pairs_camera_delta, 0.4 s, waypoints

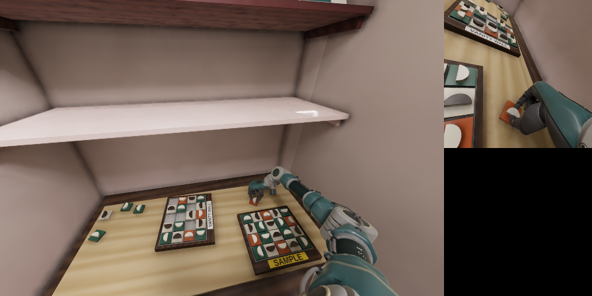R 180 282 827, -1 87 50, -90 -22 37, 7, tips 15 30 124, 16 59 125, 6 44 74, -10 40 65, -21 40 59. Base. Camera 692, 0 -87 -49

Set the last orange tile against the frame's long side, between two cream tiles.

position x=-19 y=-30 z=-24 rotation rx=-0.2 ry=-1.8 rz=-1.0 grip=-7 thumb thumb_x=+1 thumb_y=+12 thumb_z=-4 index index_x=+2 index_y=-11 index_z=-4 middle middle_x=+0 middle_y=+0 middle_z=-5 ring ring_x=+0 ring_y=+0 ring_z=-5 little little_x=+1 little_y=+0 little_z=-3 | base forward=+0 left=+0 turn_left=+0.0
